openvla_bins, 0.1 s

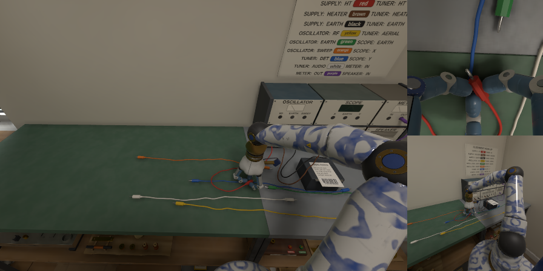R 178 190 740, 1 78 62, -48 55 -68, 11, tips 0 -12 131, 15 9 133, -10 3 130. Base. Head 1 39. Camera 620, 0 -78 -63

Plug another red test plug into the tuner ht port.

127 124 133 127 118 120 0 128 128 128 128 128 128 128 128 128 128 128 128 128 128
